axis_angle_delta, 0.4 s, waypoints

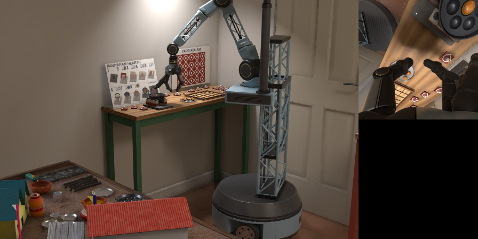R 599 38 104, -3 0 -100, 99 11 -3, 25, tips 0 -25 176, 30 124 157, 0 24 178, -30 123 159. Base. Camera -699 3164 770, 36 -90 -25, -93 -37 0

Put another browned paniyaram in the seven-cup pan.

position: -4.6 -7.7 -4.0; rotation: -0.02 0.00 -1.00 17.1; gripper: 2.5; thumb: 0.0 0.0 0.0; index: 0.0 0.0 0.0; middle: 0.0 0.0 0.0; ring: 0.0 0.2 -0.2
base: 0.0 0.0 0.0
